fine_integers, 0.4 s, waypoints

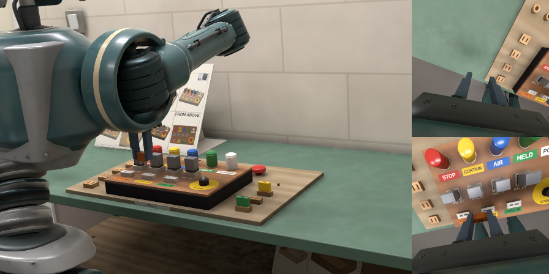R 371 65 112, 0 0 -100, 0 -100 0, 29. L 384 351 164, 0 0 -100, 18 -98 0, 38. Base. Camera -730 -902 530, 79 55 -26, 55 -83 -9
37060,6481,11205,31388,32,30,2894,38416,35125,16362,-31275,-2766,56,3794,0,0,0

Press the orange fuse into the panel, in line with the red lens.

36489,11327,9735,31436,40,97,2243,38409,35123,16354,-31285,-2766,58,3794,-16,-19,0
